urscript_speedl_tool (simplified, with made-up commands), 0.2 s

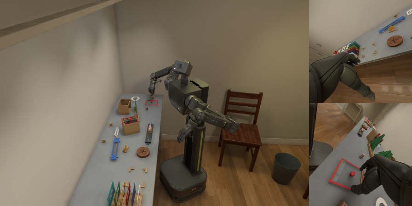R -38 1122 2123, -1 100 -2, -30 -2 -95, 30, tips 13 10 104, 13 69 105, 5 36 62, -8 34 55, -18 32 50. L 187 951 1143, 0 100 0, 91 0 42, 81, tips 13 10 103, 18 -89 104, 3 -90 105, -11 -90 102, -24 -88 86. Base. Camera 2079, -1 50 86, 100 2 0

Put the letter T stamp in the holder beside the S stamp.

right: speedl(in_tool([-0.047, -0.142, 0.079, 0.04, 0.02, 0.49]), a=5)
right: rq_move(157)
right: set_thumb([0.000, 0.000, 0.000])
right: set_index([0.000, 0.000, 0.000])
right: set_middle([0.000, 0.000, 0.000])
right: set_ring([0.000, 0.000, 0.000])
right: set_little([0.000, 0.000, 0.000])
left: speedl(in_tool([0.000, 0.000, 0.000, 0.00, 0.00, 0.00]), a=5)
left: rq_move(0)
left: set_thumb([0.000, 0.000, 0.000])
left: set_index([0.000, 0.000, 0.000])
left: set_middle([0.000, 0.000, 0.000])
left: set_ring([0.000, 0.000, 0.000])
left: set_little([0.000, 0.000, 0.000])
set_base([0.000, 0.000, 0.00])
